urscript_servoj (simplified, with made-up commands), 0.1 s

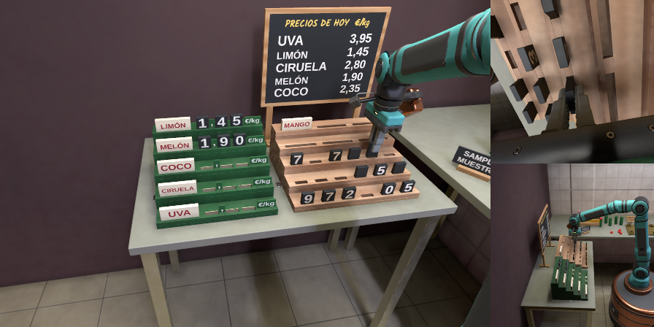R joints -10 5 109 0 66 75, 671 108 62, 0 0 -100, 91 42 0, 10. Camera -169 280 526, 80 20 -57, 25 -97 2
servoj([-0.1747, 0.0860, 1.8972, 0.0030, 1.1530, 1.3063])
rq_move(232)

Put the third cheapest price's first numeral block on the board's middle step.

servoj([-0.1881, 0.0657, 1.8531, 0.0027, 1.2185, 1.2722])
rq_move(255)
